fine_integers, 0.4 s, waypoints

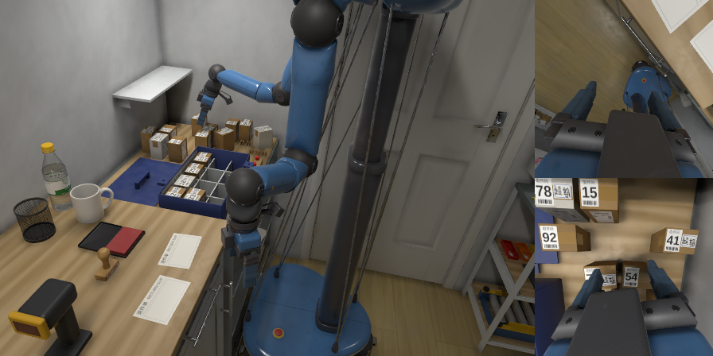R 582 -356 957, 34 -1 -94, 20 -98 9, 81. L 160 510 1000, 0 0 -100, 56 -83 0, 94. Base. Camera 11 1117 1639, 14 -83 -53, -98 -21 6
58230,-35601,95732,30269,3274,5269,8076,15995,51003,100007,30004,9271,-37,9400,0,0,0

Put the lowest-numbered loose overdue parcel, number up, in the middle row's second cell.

62286,-47857,95338,30642,-750,6494,8076,16008,51000,100009,30010,9273,-41,9400,-5,-1,0
